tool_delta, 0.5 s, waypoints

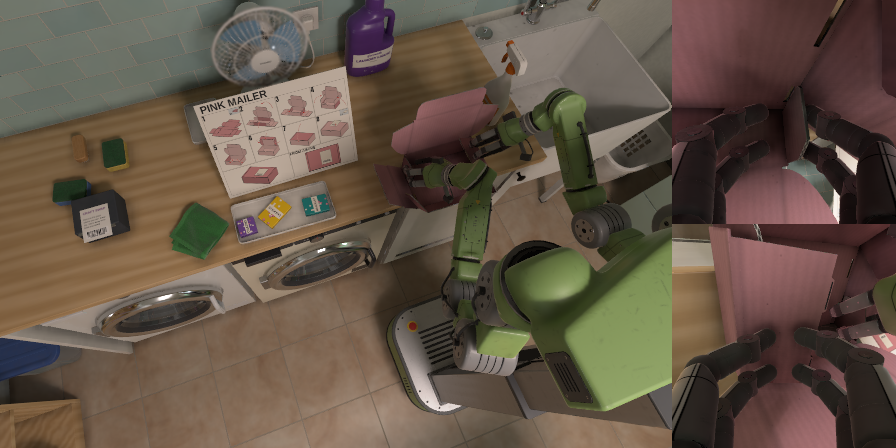R 444 1012 637, -55 83 2, -77 -51 -38, 14, tips 18 -14 146, 18 17 147, -18 15 147, -18 -15 147. L 263 1073 599, -45 74 50, -83 -14 -54, 27, tips 18 22 147, 18 -21 146, -18 -21 146, -18 21 147. Base. Camera 2021, 2 93 36, 100 -2 0

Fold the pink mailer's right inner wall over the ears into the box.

R502494506500500500504t500494502i500498499m500500500r500500500 L500501501500500500499t500499499i500500500m500500500r500500500 B500500500
